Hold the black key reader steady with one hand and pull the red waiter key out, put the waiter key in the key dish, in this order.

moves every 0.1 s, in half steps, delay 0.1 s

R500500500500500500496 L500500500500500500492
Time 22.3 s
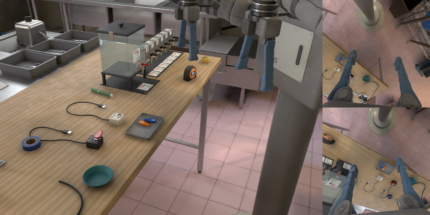C532 R523606509500600500523500403124e517566588 L561595433500600500523500403124e589551357

R487496491498508499500 L484506506505498503500
R464492478497522498489 L458514513512492508478
R430486458494542494500 L421530524520486513500
R400484438493560493493 L389544537527480521480
R378486426491574492500 L365554547536476526500
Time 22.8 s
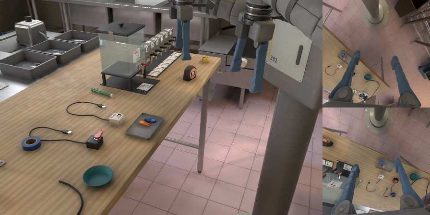C532 R517604505502600498510498401108e516566587 L554598435496600507527507404097e588554356

R367492419490582493493 L353560551539474528486
R364500416488584492500 L349564553541474529500
R363510414488584492493e467528420 L349566553541472532486
R363518414488584492500e467534416 L349568553541472532500
R364528412488584492493e469540412 L352570553541472532486
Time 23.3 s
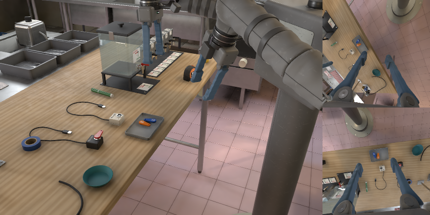C532 R491603490505599489457493410092e510567573 L526610445476593528539536416060e581572357

R366536413489586495500e473542410 L352572553541472532500
R367546414489586495497 L355574552543472533494
R372556415489586495500 L355574552543472533500e487644537
R373566416487584494500 L356576551541472532500e491648547
R378578419487584494500 L357578552541472532500
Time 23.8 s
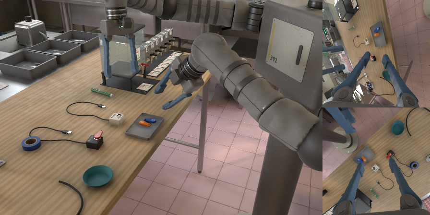C532 R465611473503598480415492449082e504575555 L497624456452575545543565437040e576596361

R383588422487586494500 L359580550541472532500
R395602427488586492500 L361584549541472532500
R406616432490586493500 L365586547541470532500
R426622446489576495500 L377588543538474530500
R448620458492562497500 L392584539531478526500
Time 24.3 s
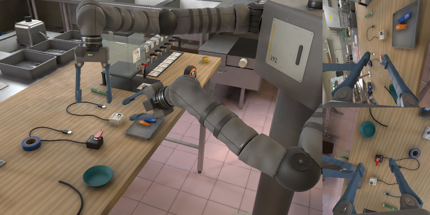C532 R444630459496597474400497504082e503585535 L470640466431551552538586466040e574623375

R471606476493544500500 L417576531521484519500
R487586487e510562492 L438564524
R496560495 L461546515
hold
R501514498
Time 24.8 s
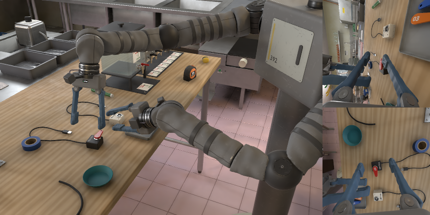C532 R439648455491596472404498527082e505597529 L456653471423538551531593479040e574638390

R501504498500500500500 L497504501
hold
R500500500
R500500500500500500484 L500500500500500500488
R502514501 L498504499500498500500
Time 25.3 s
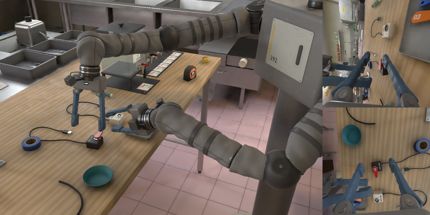C532 R439649454490596472404498527082e505599529 L455654472422537551531593480040e574639392

R503534499 L494510494
R506554499 L491518492500496500500
R504566498 L489522488500494500500
R504570498 L489524488500492500500
R502566497 L489522488
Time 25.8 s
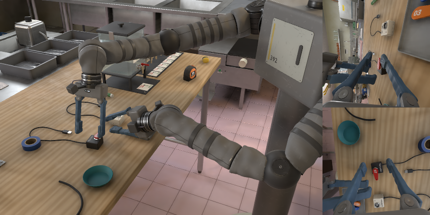C532 R439657454490596472404498527066e506602530 L454656470421537549532593480028e575640393

R502558497500498500500 L491518489500494500500
R499546497 L492514490
R499532497 L494510494500496500500
hold
R500508500
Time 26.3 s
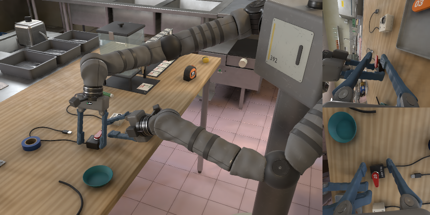C532 R440666454491596472404498527066e507607528 L452660468420537546532593481028e575641394

R500502500500500500467
hold
hold
hold
hold
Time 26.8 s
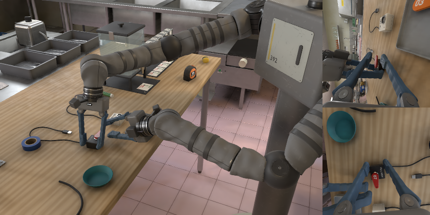C532 R440667454491596472404498527044e507608528 L452660468419537546532593481028e575642395

hold
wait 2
R500502500 L483512503500500500494
L467522507
R500504500 L457524510500498500500
L461518508
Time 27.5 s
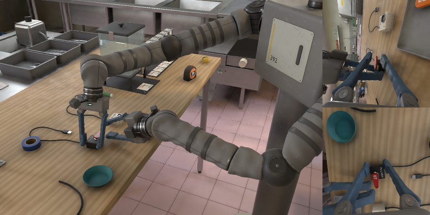C532 R440667454491596472404498527043e507608528 L449661469419537546532593482028e574641396

L474510507
L486504503
L494502501
L498500499500500500478
hold
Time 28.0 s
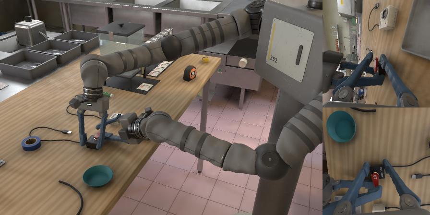C532 R440667454491596472404498527043e507608528 L445663470419537545532593482017e571640400

L500500500
hold
hold
hold
L500494500
L500488500
